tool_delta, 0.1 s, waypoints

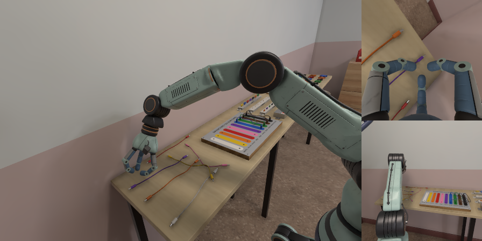R -201 438 522, -39 86 -35, -89 -24 39, 26, tips 0 -21 133, 18 10 133, -18 10 132. Base. Camera 495, -4 42 91, 100 9 0

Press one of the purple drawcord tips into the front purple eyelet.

R496498510500501498500t500499501i500500500m500500500 B500500500
